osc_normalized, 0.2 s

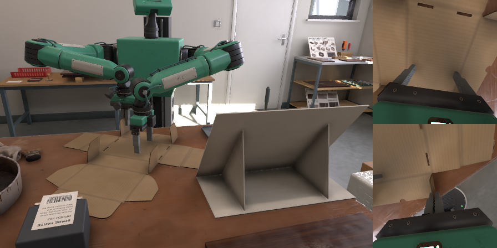R 479 -22 828, 1 -1 -100, -17 -99 1, 4. L 629 93 807, 0 0 -100, -98 17 0, 100. Base. Camera 1516 339 1246, -93 -9 -37, -11 99 2

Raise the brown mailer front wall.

[-0.007, 0.000, 0.000, 0.000, 0.003, 0.000, 0.69, -0.009, -0.010, -0.026, -0.007, 0.001, 0.000, -0.82, 0.000, 0.000, 0.000]
